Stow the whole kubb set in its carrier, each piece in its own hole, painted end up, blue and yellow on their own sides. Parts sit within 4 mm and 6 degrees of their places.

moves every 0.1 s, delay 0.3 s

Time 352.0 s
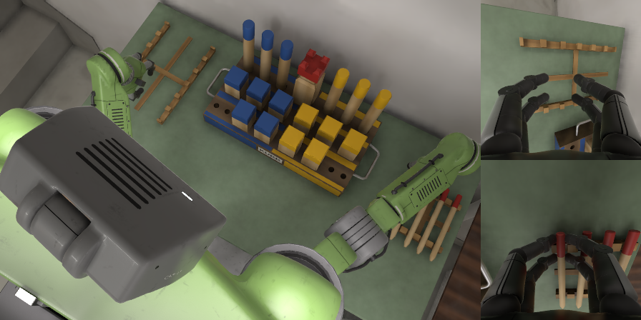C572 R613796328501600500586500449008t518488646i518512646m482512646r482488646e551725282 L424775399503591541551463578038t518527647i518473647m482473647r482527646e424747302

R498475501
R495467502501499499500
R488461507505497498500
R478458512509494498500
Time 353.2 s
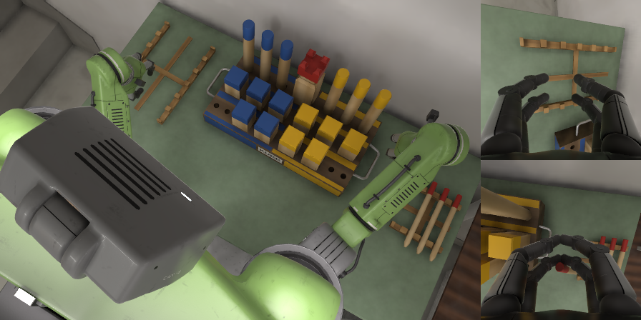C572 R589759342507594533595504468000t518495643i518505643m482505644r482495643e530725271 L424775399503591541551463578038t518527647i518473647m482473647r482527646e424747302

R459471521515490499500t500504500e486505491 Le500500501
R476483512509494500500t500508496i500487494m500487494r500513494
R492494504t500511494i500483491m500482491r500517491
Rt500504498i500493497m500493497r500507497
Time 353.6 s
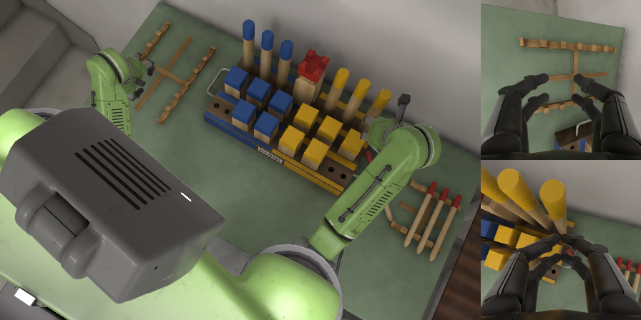C572 R571744351503584555598507484000t518493647i518507647m482507647r482493647e522727265 L424775399503591541551463578038t518527647i518473647m482473647r482527646e424748303

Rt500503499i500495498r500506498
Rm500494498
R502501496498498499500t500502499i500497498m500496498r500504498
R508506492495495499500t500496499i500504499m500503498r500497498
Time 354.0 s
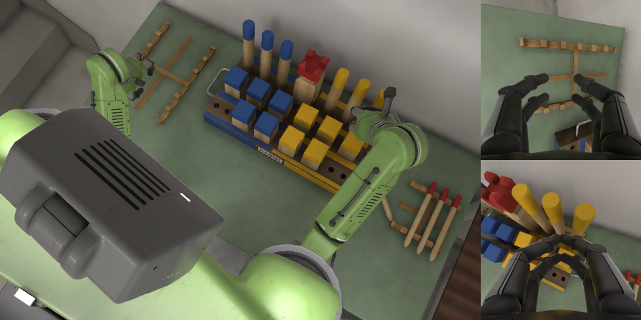C572 R567742354501581559599508487000t518494646i518505647m482506647r482494647e522727265 L424776399503591541551463578038t518527647i518473647m482473647r482527646e424747303

R515512486492492498500t500489500i500512500m500511499r500489499
R520519480490489497500t500487500i500514500m500514500r500486500
R522526473489486496500i500510501m500511501r500489501
R524532466489483495500t500497500
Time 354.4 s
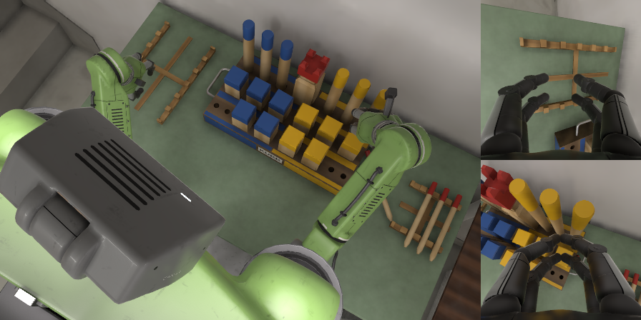C572 R569744352499584555599506492000t518491646i518508646m482508646r482492646e524726267 L423775399503591541551463578038t518527647i518473647m482473647r482527646e424747302

R524536462489482495500r500499500
R522538462489482496500
R516539470490485498500m500499500
R510539482493490498500
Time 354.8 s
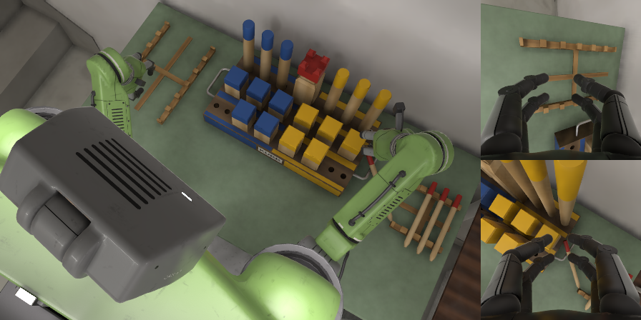C572 R579756340494591541599500513023t518480646i518519647m482520647r482480647e528727267 L424775399503591541551463578038t518527647i518473647m482473647r482527646e424747302

R504535493496495499500
R500527501498498499500
R498517504
hold
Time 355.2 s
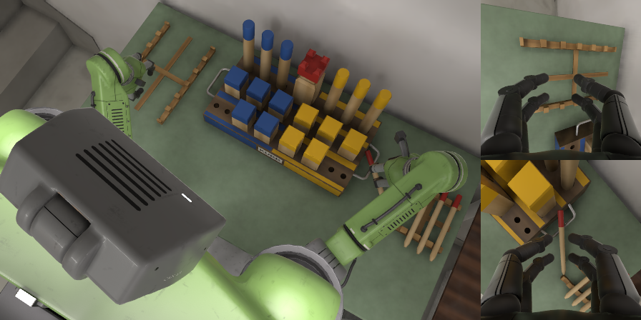C572 R585772329490595528595500532023t518481646i518519647m482519647r482480647e531731267 L424775399503591541551463578038t518527647i518473647m482473647r482527646e424747302

Re500504500
hold
hold
hold
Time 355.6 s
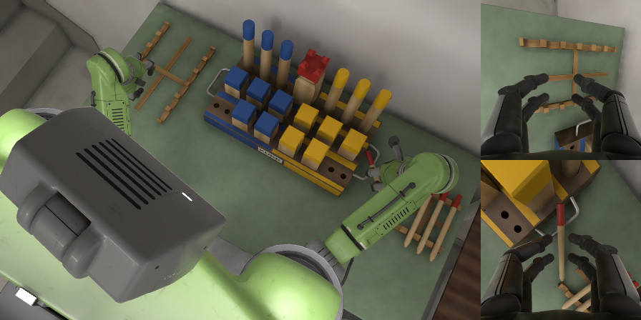C572 R585779330490596527594500533023t518481646i518519647m482519647r482480647e530732267 L424775399503591541551463578038t518527647i518473647m482473647r482527646e424747302

R499507501498500499500e500496502 Le500493497
R499514504497500499500e500498503
R498518505498501499500e500503504 Le500496499
R498520505499501499500
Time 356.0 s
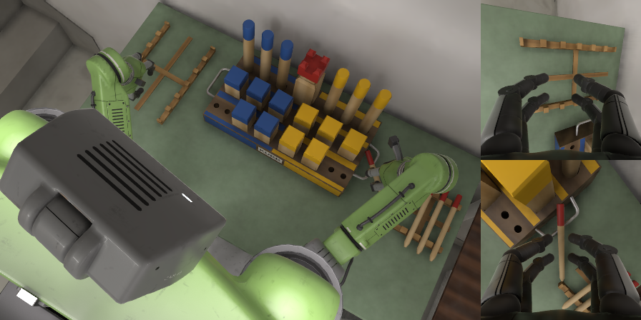C572 R585779330491596527594500533023t518481646i518519647m482519647r482480647e530733267 L424775399503591541551463578038t518527647i518473647m482473647r482527646e424748303

R499515504
R499511502
R499505500500500500500
hold
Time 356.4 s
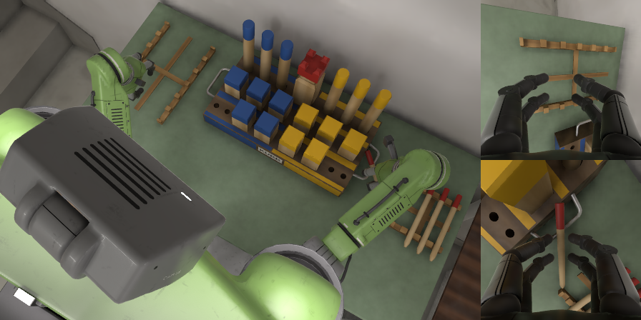C572 R584787332492597524595500532023t518481646i518519647m482519647r482480647e530734268 L424776399503591541551463578038t518527647i518473647m482473647r482527646e424746302

R499499500
hold
hold
hold
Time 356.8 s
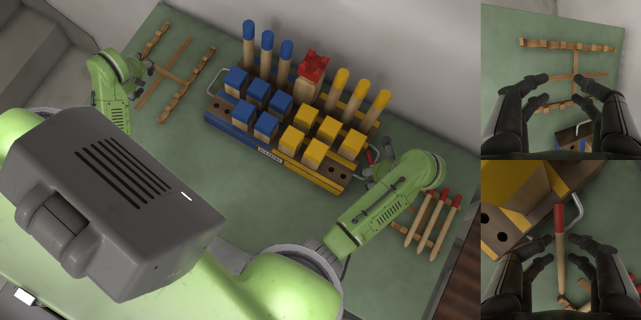C572 R584789333492597524595500532023t518481646i518519647m482519647r482480647e530735268 L424775399503591541551463578038t518527647i518473647m482473647r482527646e424746302

R499501499
hold
R499501499
hold
hold
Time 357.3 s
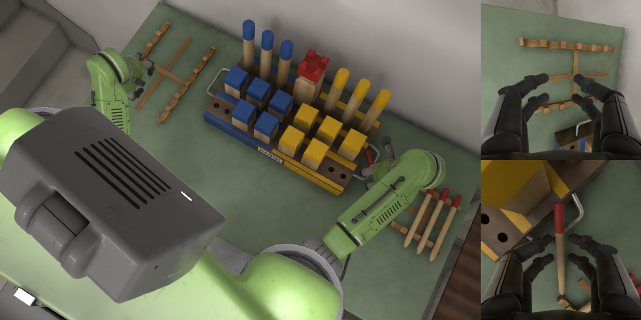C572 R584789333492597524595500532023t518481646i518519647m482519647r482480647e530735268 L424775399503591541551463578038t518527647i518473647m482473647r482527646e424746302

hold
Rt500505500i500494500m500495500r500505500
hold
Rt500505500i500494500m500495500r500505500
Rt500505500i500494500m500495500r500505500
Rt500505500i500494500m500495500r500505500
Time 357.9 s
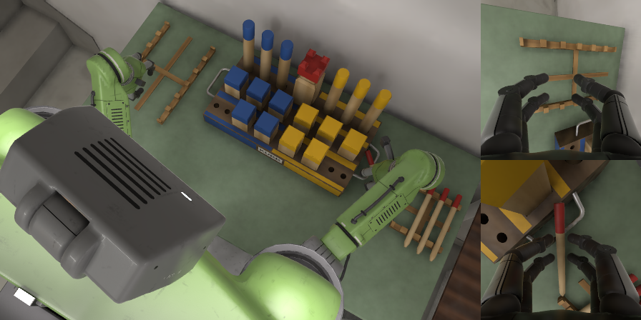C572 R584790333492597524595500532018t518483647i518517647m482517647r482483647e530735268 L424775399503591541551463578038t518527647i518473647m482473647r482527646e424746302

Rt500501500i500497499m500499500r500501500
Rt500509496i500485493m500486494r500513494
Rt500518491i500473485m500474486r500525487
Rt500524487i500466479m500467480r500533480
